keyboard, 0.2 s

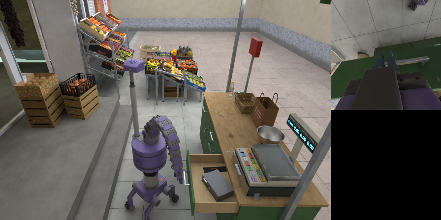R 139 1503 1213, 18 98 -1, 2 1 100, 14. Base. Camera 1589, 0 53 85, 100 0 0

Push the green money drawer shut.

> d26 l1
